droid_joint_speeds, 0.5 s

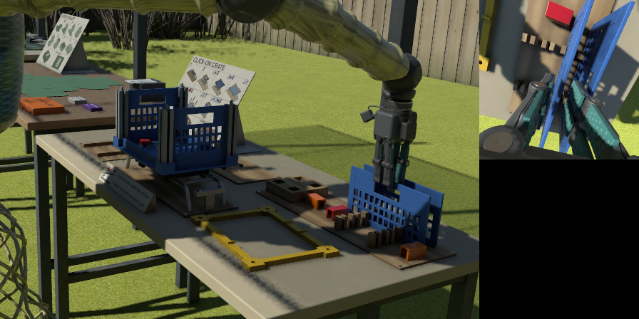R joints 95 47 61 67 -77 -69 -77, 887 -494 144, 0 -1 -100, 100 6 0, 24. Torso joints 718. Base. Camera -112 -1554 562, 48 83 -27, 87 -49 5

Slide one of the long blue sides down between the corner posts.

[-0.02, -0.01, -0.02, -0.01, 0.00, 0.05, 0.00, 0.79, 0.000, 0.000, 0.000, 0.000]
